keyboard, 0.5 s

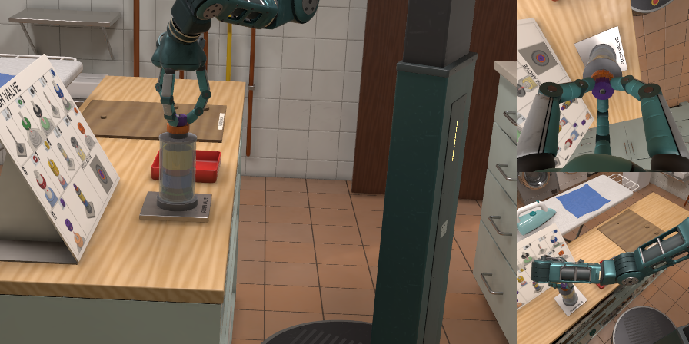R -131 427 1564, 0 100 1, 65 0 -76, 25, tips 0 -21 151, 18 10 153, -18 10 153. Base. Camera 618, 1 32 95, 100 -4 0

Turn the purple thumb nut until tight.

> z9 thumb 0 -15 5 index 21 11 8 middle -21 11 8
